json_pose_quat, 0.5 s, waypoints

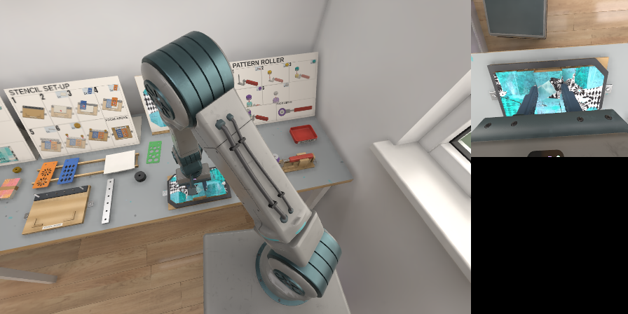R 371 250 852, 0 1 -100, -13 99 1, 42. Base. Camera -4 143 1564, 58 -6 -82, -10 -99 0
{"arm": {"position": [0.371, 0.250, 0.852], "rotation": [0.001, -0.067, 0.998, 0.003], "gripper": 0.042}, "base": [0.000, 0.000, 0.000]}

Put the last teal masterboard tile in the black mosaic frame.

{"arm": {"position": [0.371, 0.250, 0.847], "rotation": [0.001, -0.068, 0.998, 0.003], "gripper": 0.041}}
